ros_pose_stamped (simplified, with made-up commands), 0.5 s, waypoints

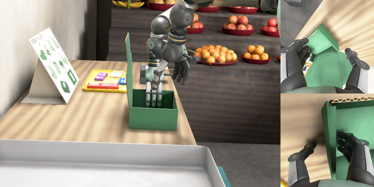R 605 -135 809, 0 18 -98, 5 98 18, 59, tips 0 -39 144, 23 37 146, 0 38 146, -23 38 146. L 578 150 968, 11 -22 -97, 73 68 -7, 100, tips 0 60 145, 23 -58 147, 0 -57 147, -23 -58 147. Base. Camera 712 1537 1309, -3 -96 -27, -100 2 4
right_pose: {position: {x: 0.6052, y: -0.1349, z: 0.8087}, orientation: {x: -0.026, y: -0.996, z: -0.089, w: 0.003}}
right_gripper: {position: 0.0593}
right_thumb: {thumb_x: 0.0000, thumb_y: -0.0393, thumb_z: 0.1444}
right_index: {index_x: 0.0230, index_y: 0.0373, index_z: 0.1463}
right_middle: {middle_x: 0.0000, middle_y: 0.0377, middle_z: 0.1463}
right_ring: {ring_x: -0.0230, ring_y: 0.0377, ring_z: 0.1464}
left_pose: {position: {x: 0.5778, y: 0.1500, z: 0.9680}, orientation: {x: 0.391, y: 0.912, z: -0.080, w: 0.094}}
left_gripper: {position: 0.0998}
left_thumb: {thumb_x: 0.0000, thumb_y: 0.0601, thumb_z: 0.1453}
left_index: {index_x: 0.0230, index_y: -0.0575, index_z: 0.1466}
left_middle: {middle_x: 0.0000, middle_y: -0.0574, middle_z: 0.1470}
left_ring: {ring_x: -0.0230, ring_y: -0.0581, ring_z: 0.1468}
base: {forward: 0.0000, left: 0.0000, turn_left: 0.000}

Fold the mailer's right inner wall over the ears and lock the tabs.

right_pose: {position: {x: 0.6061, y: -0.1465, z: 0.8812}, orientation: {x: -0.020, y: -1.000, z: -0.004, w: 0.004}}
right_gripper: {position: 0.0599}
right_thumb: {thumb_x: 0.0000, thumb_y: -0.0388, thumb_z: 0.1449}
right_index: {index_x: 0.0230, index_y: 0.0370, index_z: 0.1463}
right_middle: {middle_x: 0.0000, middle_y: 0.0381, middle_z: 0.1463}
right_ring: {ring_x: -0.0230, ring_y: 0.0381, ring_z: 0.1464}
left_pose: {position: {x: 0.5776, y: 0.1508, z: 0.9679}, orientation: {x: 0.391, y: 0.912, z: -0.080, w: 0.094}}
left_gripper: {position: 0.1003}
left_thumb: {thumb_x: 0.0000, thumb_y: 0.0599, thumb_z: 0.1455}
left_index: {index_x: 0.0230, index_y: -0.0579, index_z: 0.1465}
left_middle: {middle_x: 0.0000, middle_y: -0.0577, middle_z: 0.1470}
left_ring: {ring_x: -0.0230, ring_y: -0.0575, ring_z: 0.1470}
